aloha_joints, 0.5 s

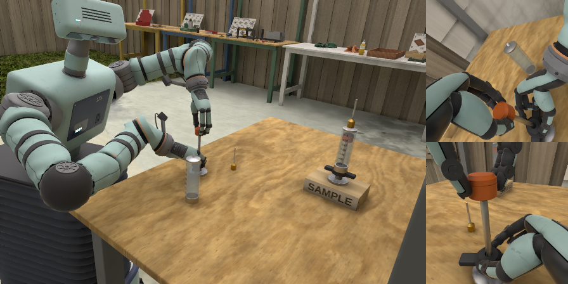R joints 84 56 -66 134 52 -85 159, 512 -6 41, 18 70 -69, 97 -26 0, 13, tips 16 22 104, 16 56 106, 5 38 53. L joints 120 57 -75 113 106 -73 65, 512 0 140, -1 0 -100, -72 70 1, 19, tips 13 -23 104, 19 -56 105, 6 -55 105. Torso joints 112. Base. Camera 770 -837 480, -23 89 -39, 96 27 5
[2.086, 0.993, -1.312, 1.967, 1.847, -1.282, 1.132, 0.24, 0.013, -0.023, 0.104, 0.019, -0.056, 0.105, 0.006, -0.055, 0.105, 1.463, 0.972, -1.159, 2.331, 0.902, -1.484, 2.774, 0.16, 0.016, 0.022, 0.104, 0.016, 0.056, 0.106, 0.005, 0.038, 0.053, 0.112, 0.000, 0.000, 0.000]

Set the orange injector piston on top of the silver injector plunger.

[1.850, 0.799, -1.031, 1.500, 2.622, -1.666, -0.303, 0.05, 0.015, -0.036, 0.101, 0.018, -0.046, 0.103, 0.006, -0.049, 0.104, 1.460, 0.965, -1.163, 2.325, 0.897, -1.484, 2.773, 0.00, 0.015, 0.042, 0.098, 0.017, 0.034, 0.097, 0.005, 0.038, 0.053, 0.111, 0.000, 0.000, 0.000]
